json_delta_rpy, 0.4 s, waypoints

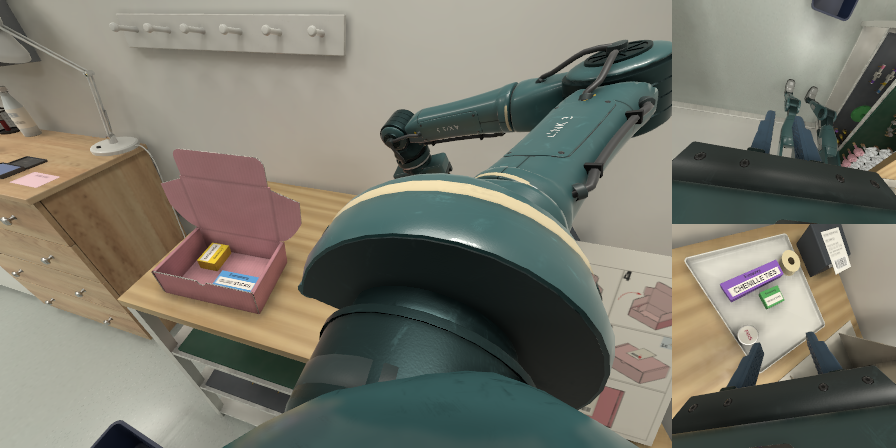R 58 -659 1041, -52 -22 -83, -86 16 49, 60. L 438 273 1023, -24 -2 -97, 8 -100 1, 26. Base. Head -66 39. Camera 64 -78 1402, 32 -71 -63, -91 -41 0

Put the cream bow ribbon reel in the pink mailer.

{"right": {"position": {"x": -70.0, "y": -99.9, "z": -33.1}, "rotation": {"roll": -20.1, "pitch": -7.0, "yaw": -26.3}}, "left": {"position": {"x": -0.2, "y": 0.1, "z": -0.7}}, "base": {"forward": -0.2, "left": -0.2, "turn_left": 0.0}, "head": {"pan": 0.5, "tilt": 0.1}}
